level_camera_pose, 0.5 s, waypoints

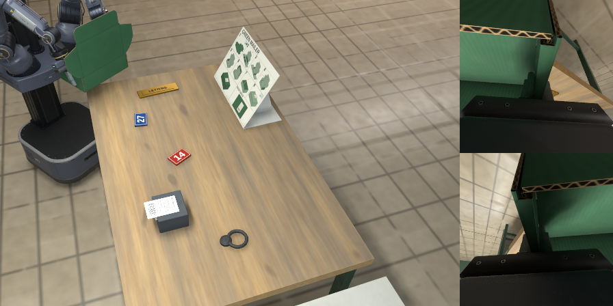R -679 1236 1641, 34 91 -26, 61 0 80, 9. L -520 1237 1847, 33 91 -26, 61 0 79, 9. Base. Camera 1350, 2 72 70, 100 -3 0
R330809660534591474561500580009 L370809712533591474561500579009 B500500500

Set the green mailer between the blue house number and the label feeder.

R330809660534590474561500579000 L370809712534591474560500580000 B494411527
